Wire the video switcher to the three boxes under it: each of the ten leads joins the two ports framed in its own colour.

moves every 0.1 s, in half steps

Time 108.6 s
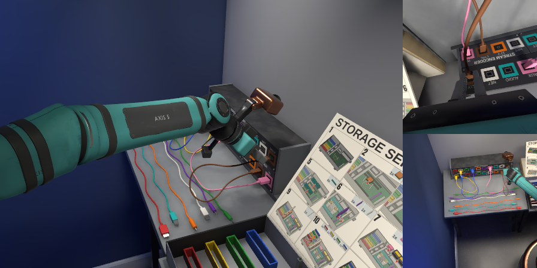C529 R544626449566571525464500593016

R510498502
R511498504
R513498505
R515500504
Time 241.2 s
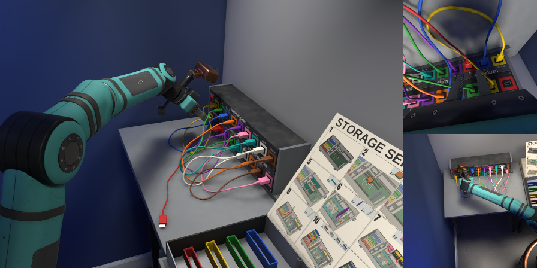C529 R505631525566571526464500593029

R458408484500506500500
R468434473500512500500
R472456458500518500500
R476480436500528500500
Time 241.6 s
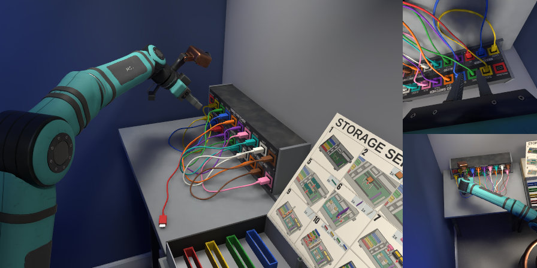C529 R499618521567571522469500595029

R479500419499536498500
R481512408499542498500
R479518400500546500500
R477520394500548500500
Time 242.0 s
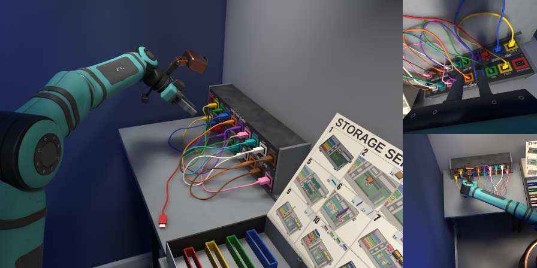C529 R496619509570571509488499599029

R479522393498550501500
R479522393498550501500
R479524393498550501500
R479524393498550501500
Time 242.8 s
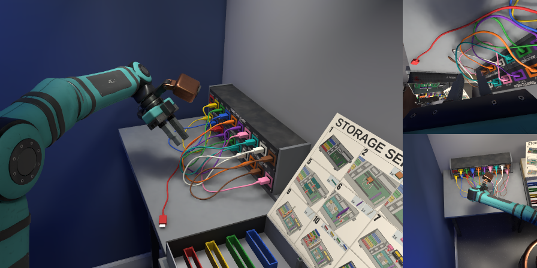C529 R488628471562571467548499588029

R475524395498550501500
R477524394498548501500
R476522392498548501500
R476522392498550501500
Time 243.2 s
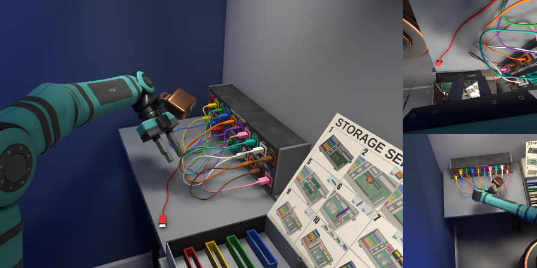C529 R484632453550571451570500571029

R475522395500550500500
R476524397500550500500
R476526397498550501500
R479530404499548503500
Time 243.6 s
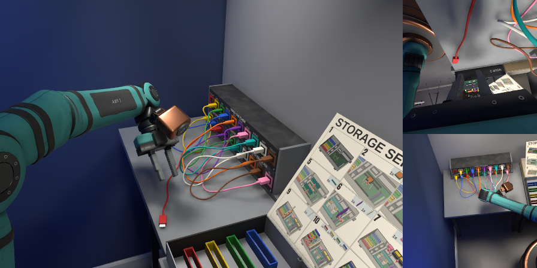C529 R480636435534571438588499548029

R481534414499544503500
R487540431500538500500
R492542447500532500500
R497544464500526500500
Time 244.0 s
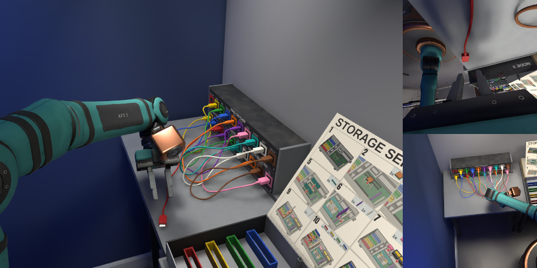C529 R477643423519571432597499526029

R500542476500522500500
R500530485
hold
R498502496
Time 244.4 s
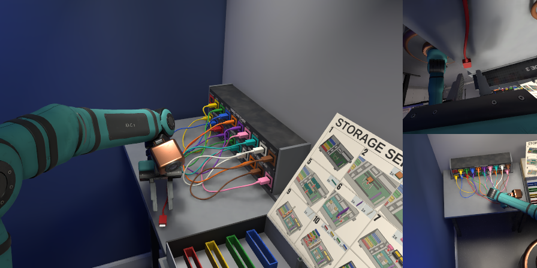C529 R477649420512571430599500516029

hold
hold
hold
R498508496
R498518495499500503500
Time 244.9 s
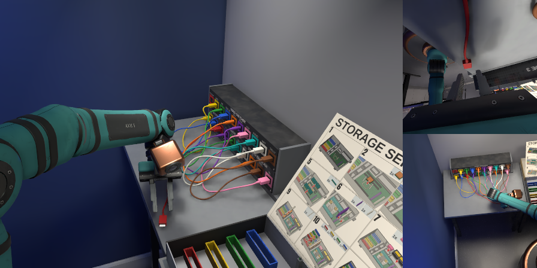C529 R478649420512571430599500516029

R499528494
R499532494
R498528496
R499522498
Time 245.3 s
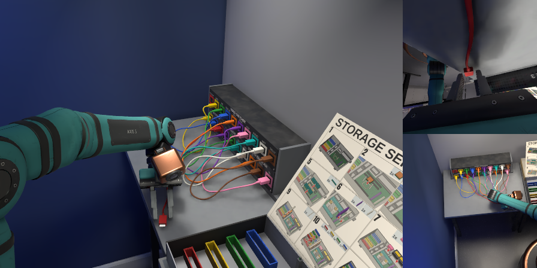C529 R477655419511571430599501516029

R499512498
hold
hold
hold
R499500498500500500471
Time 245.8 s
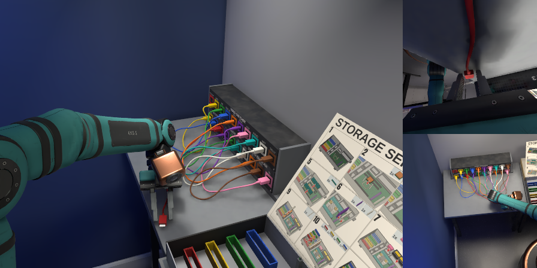C529 R477656419511571430599501516029

hold
hold
hold
R499492503500496500500
R498480510500490500500
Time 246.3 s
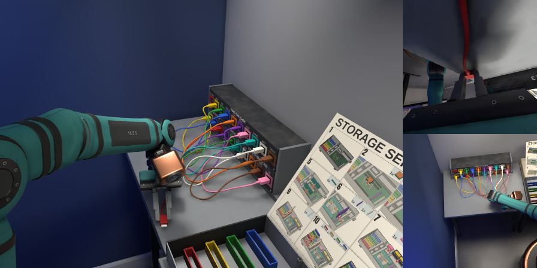C529 R478656419512570430598501517019

R497460519502480499500
R500440529502470499500
R499428542500462500500
R499426557500458500500
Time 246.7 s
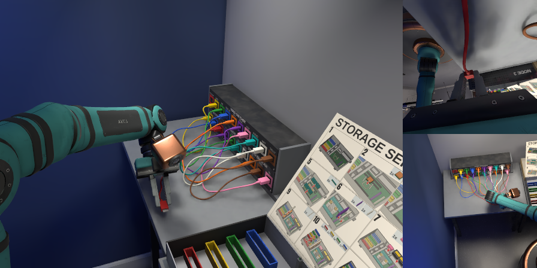C529 R478646425524571434594501535019

R498430575500454500500
R498436589500454500500
R497442602499452498500
R496448609501452497500
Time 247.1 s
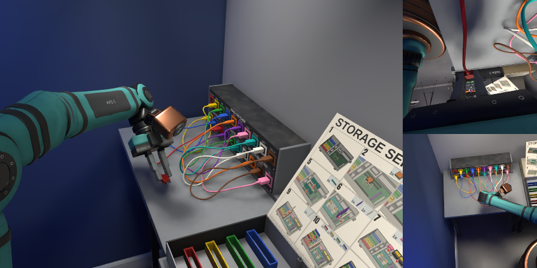C529 R477636441541570442581501559019

R498452613502452499500
R498452615502452499500
R499454616502452499500
R503458619502452499500
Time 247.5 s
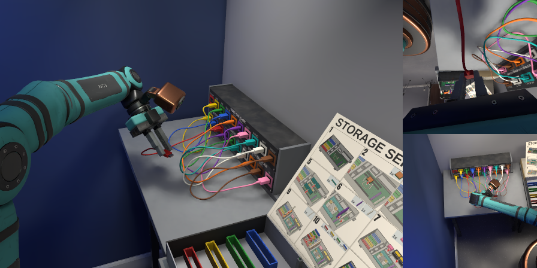C529 R477628461556570456561501579019

R506460622502452499500
R512466624502452499500
R517470626502452499500
R522476628502452499500
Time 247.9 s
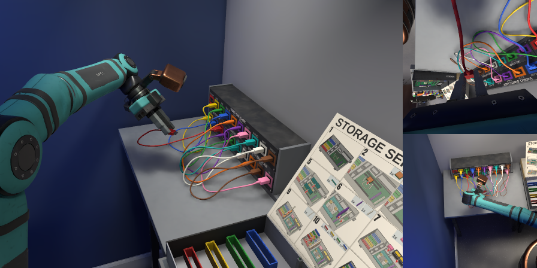C529 R479622482566571474536501593019

R526480631502452499500
R529484634502452499500
R531486633502452499500
R532486635502450499500
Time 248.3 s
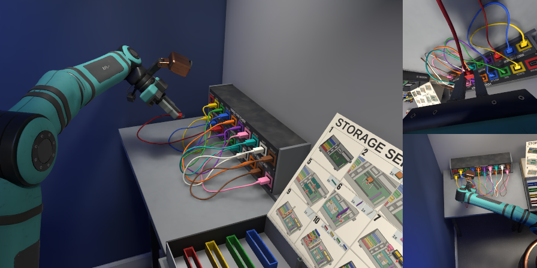C529 R483620506570571493509501600019

R532486635503450501500
R532486635503450501500
R533488634503452501500
R537492632502454499500
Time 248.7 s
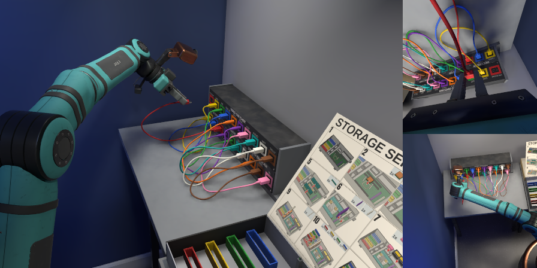C529 R488618529569571513480501598019

R542506619502460499500
R551526595502472499500
R557540569504482500500
R559546548
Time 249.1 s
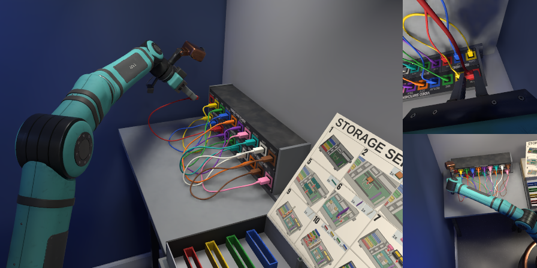C529 R497622545566571524465501594019

R556538532
R549522522
R536508512
hold
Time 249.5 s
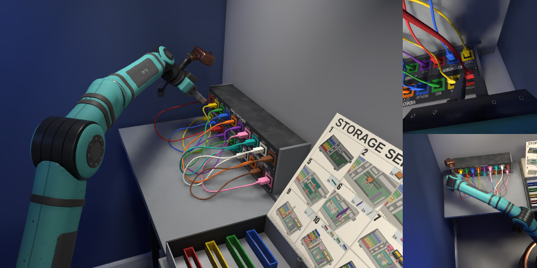C529 R504627549566571526464500593019

hold
hold
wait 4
R497498499
hold
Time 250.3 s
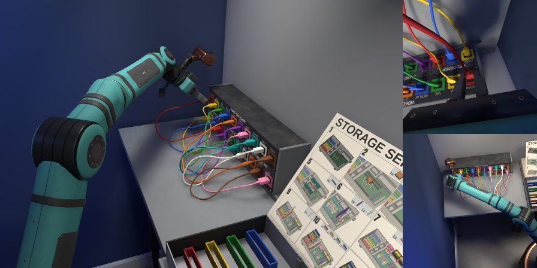C529 R505627549566571526464500593019

hold
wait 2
R502496499
R506496499
R509496500
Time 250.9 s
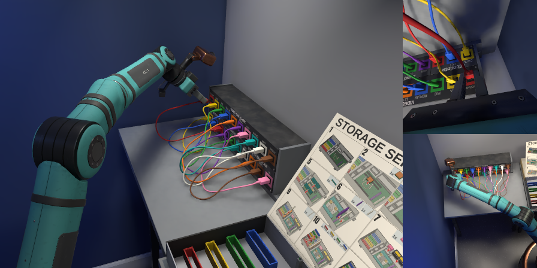C529 R505627550566571526464500593019

R511496500
R512496501
R512496501
R512498503
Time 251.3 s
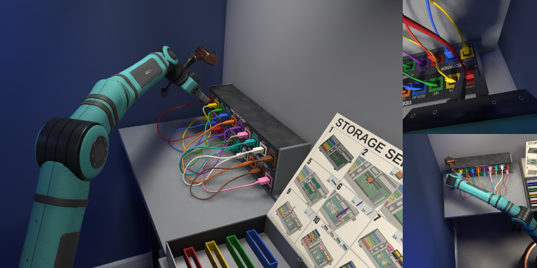C529 R507626550566571525464500593019

R512498503
R512498503
R516498506
R518498507501500497500
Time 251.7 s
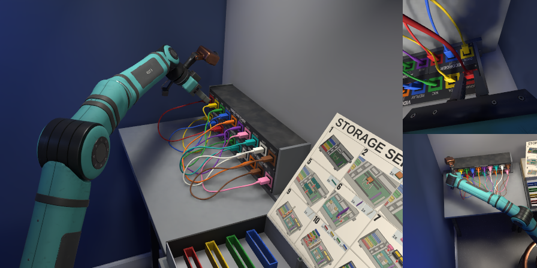C529 R508626550565572525464500593019

R520498506
R524500509
R526500510
R526500508
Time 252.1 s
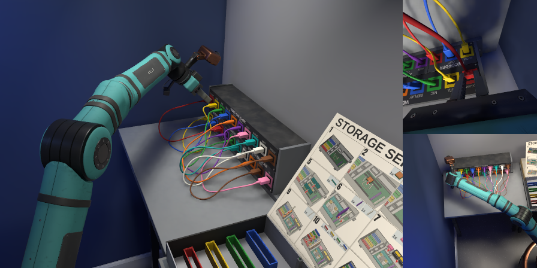C529 R509626551565572524465501594019

R502498499502500499500
hold
R502498499501500497500
hold
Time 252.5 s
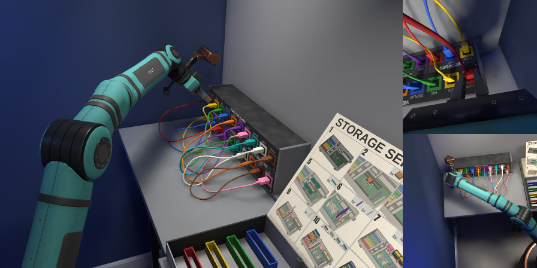C529 R509626551565572524465501594019

hold
hold
R504498498503498497512
hold
R498498496
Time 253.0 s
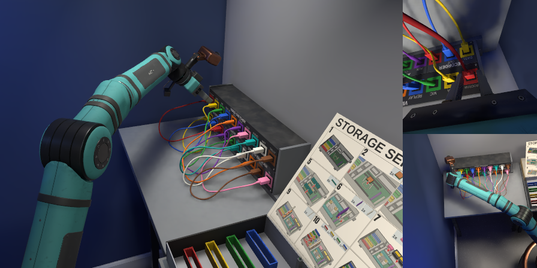C529 R510627551566571525464500593031

R491494495
R486486493
R479474492
R467458486
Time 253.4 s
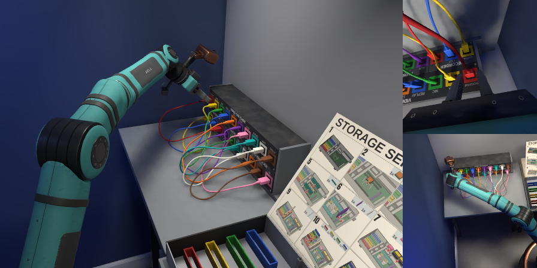C529 R507624550566571525464500593031

R454444481
R435438472
R419438466
R411446463
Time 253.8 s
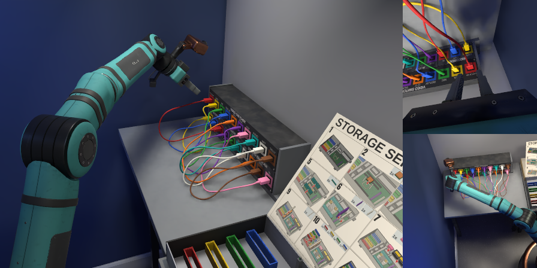C529 R495615546566571526464500593031

R412456465
R428468471
R446476478
R469484485
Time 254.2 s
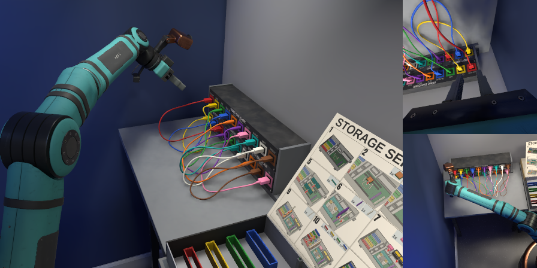C529 R484610541566570526464500593031

hold
hold
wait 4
R503496497
hold
